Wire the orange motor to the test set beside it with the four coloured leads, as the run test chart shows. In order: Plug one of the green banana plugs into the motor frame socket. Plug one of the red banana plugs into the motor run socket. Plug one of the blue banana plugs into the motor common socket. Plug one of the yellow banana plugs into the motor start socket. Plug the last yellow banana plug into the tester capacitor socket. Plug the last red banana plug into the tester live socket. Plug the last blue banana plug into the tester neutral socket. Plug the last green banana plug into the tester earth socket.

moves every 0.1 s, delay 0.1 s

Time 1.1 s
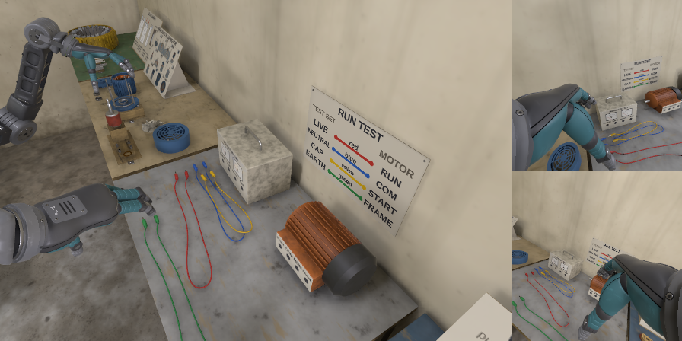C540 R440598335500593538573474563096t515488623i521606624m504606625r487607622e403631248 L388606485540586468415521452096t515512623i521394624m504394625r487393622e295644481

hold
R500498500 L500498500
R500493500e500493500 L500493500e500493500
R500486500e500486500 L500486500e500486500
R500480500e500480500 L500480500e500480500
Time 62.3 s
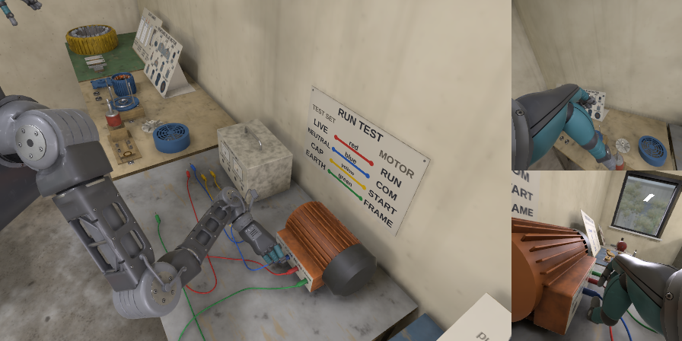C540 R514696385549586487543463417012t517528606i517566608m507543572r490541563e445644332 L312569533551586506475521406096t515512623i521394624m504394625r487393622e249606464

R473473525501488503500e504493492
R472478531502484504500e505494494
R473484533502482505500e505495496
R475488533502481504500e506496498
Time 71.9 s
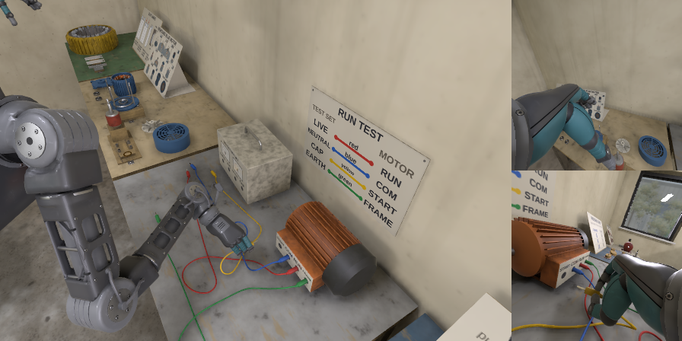C540 R495696388547588491551465421002t519533608i519554610m507545563r490543555e423651331 L312569533551586506475521406096t515512623i521394624m504394625r487393622e249606464

R527511498499510497500
R521509504499507498500
R512505504t499508495i502486491
Rt499505496i501489493
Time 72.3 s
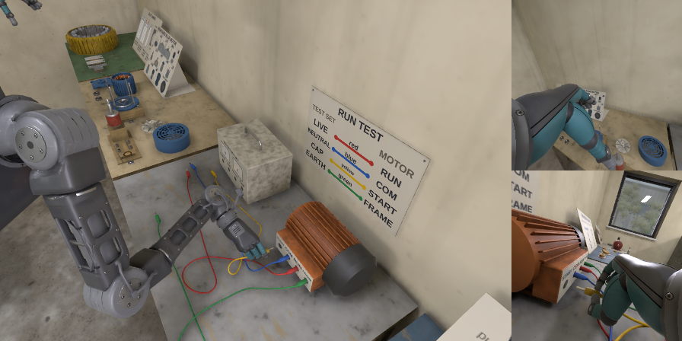C540 R504699388548586484541462417002t519533608i519554610m507545563r490543555e426654339 L312569533551586506475521406096t515512623i521394624m504394625r487393622e249606464

Rt499504497i501490494
hold
Rt500504496
R501500501
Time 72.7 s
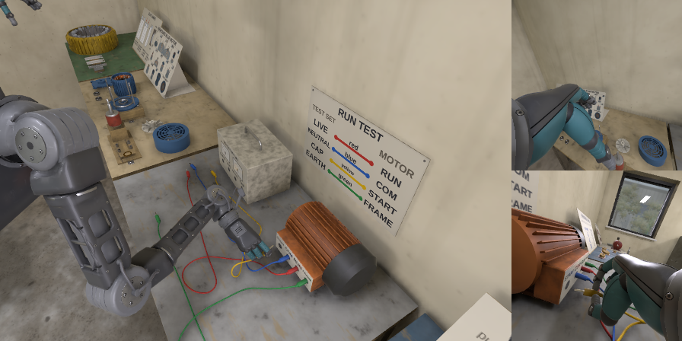C540 R504699388548586484541462417002t518532608i523554610m507545563r490543555e426654339 L312569533551586506475521406096t515512623i521394624m504394625r487393622e249606464

R503500502501501498500
R506500504502501497500
R508501505502500497500
R508500504501500499500
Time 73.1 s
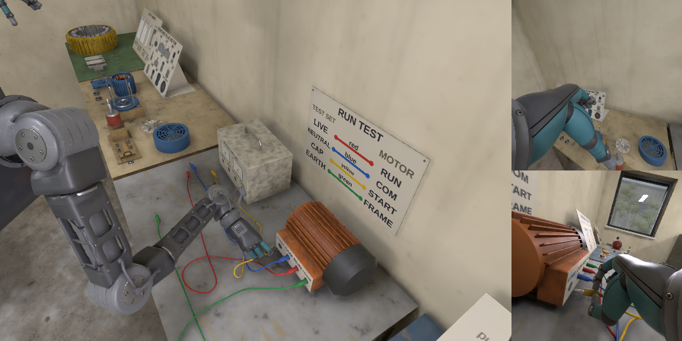C540 R506699389550585485539462416002t518532608i523554610m507545563r490543555e427654340 L312569533551586506475521406096t515512623i521394624m504394625r487393622e249606464

R507500504
R506500504t502505496
hold
Ri498490493
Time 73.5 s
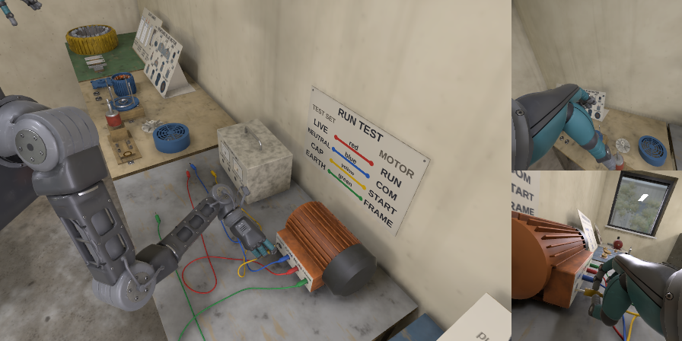C540 R508700390550585485539462416002t517532608i523554610m507545563r490543555e428654343 L312569533551586506475521406096t515512623i521394624m504394625r487393622e249606464

Rt503506495i498488492
Rt503507495
Rt501506495i502490493
Rt501508495i503489493
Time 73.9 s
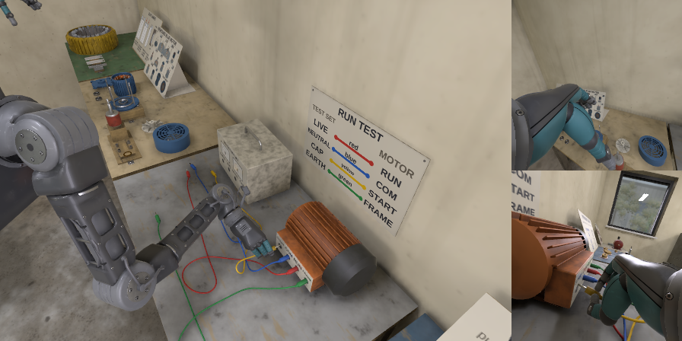C540 R508700391551585485539462416002t520532608i519554610m507545563r490543555e428654343 L312569533551586506475521406096t515512623i521394624m504394625r487393622e249606464

Rt500508494i501487491
Rt501509494i501486490
Rt501508495i503487492
Rt500509494i502486491
